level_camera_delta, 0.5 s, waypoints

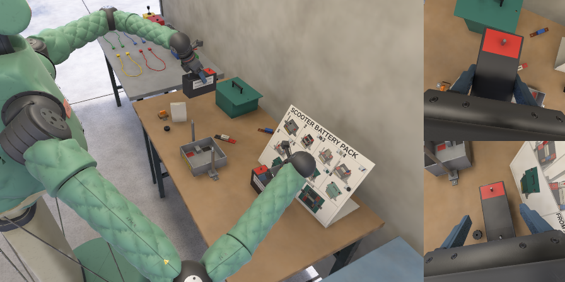R 226 877 813, -28 79 55, 90 1 44, 92. L -61 722 1281, 36 90 24, 55 0 -84, 65. Base. Camera 1018, -1 66 75, 100 1 0

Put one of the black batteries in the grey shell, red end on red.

R501505500500500499500 L526460389500569501490 B500500500
